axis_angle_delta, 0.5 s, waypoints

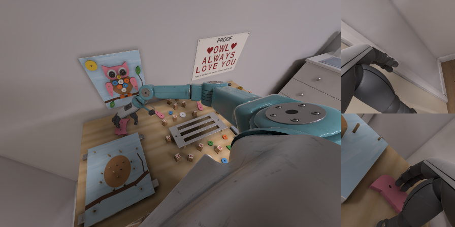R 560 -127 24, 9 19 -98, 39 90 21, 70, tips 15 4 124, 21 89 125, 4 89 125. L 282 468 167, 0 0 -100, -98 -17 0, 96, tips 15 12 123, 21 -106 124, 4 -106 125. Base. Head -43 49. Camera 143 -53 516, 48 -45 -75, -68 -73 0

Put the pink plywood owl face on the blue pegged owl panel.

right position: 0.4 0.6 1.3; rotation: -0.72 0.47 -0.51 5.5; gripper: 7.0; thumb: 0.0 0.0 0.0; index: 0.0 0.0 0.0; middle: 0.0 0.0 0.0
left position: 0.0 0.0 0.0
base: 0.0 0.0 0.0
